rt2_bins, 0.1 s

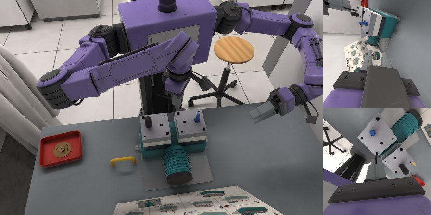R 361 -65 228, 1 2 -100, 73 -68 -1, 4. L 475 171 186, 0 -87 -50, 0 50 -87, 28. Base. Camera 770 -243 807, -56 17 -81, 30 95 -1

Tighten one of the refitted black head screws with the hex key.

0 128 128 128 128 128 128 254 128 128 128 128 128 128 178 128 128 128
